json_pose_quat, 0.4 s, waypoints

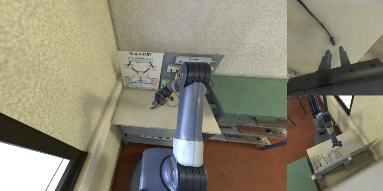R 507 128 813, -15 47 -87, -95 -30 0, 24. Camera 19 162 1486, 66 7 -75, 11 -99 0
{"arm": {"position": [0.507, 0.128, 0.813], "rotation": [0.151, -0.779, 0.571, 0.209], "gripper": 0.024}}

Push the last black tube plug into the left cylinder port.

{"arm": {"position": [0.507, 0.131, 0.773], "rotation": [0.154, -0.776, 0.576, 0.207]}}
